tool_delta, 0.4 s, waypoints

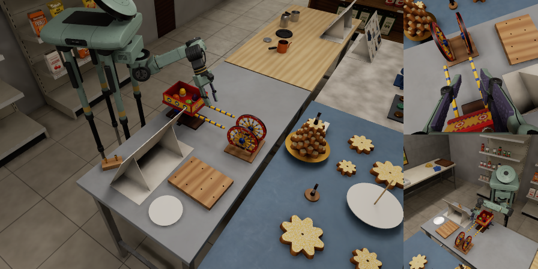R 49 899 1157, 35 88 -33, -79 9 -60, 38. Base. Camera 1140, 0 70 71, 100 0 0

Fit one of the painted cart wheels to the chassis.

R621478602511501459500 B500500500
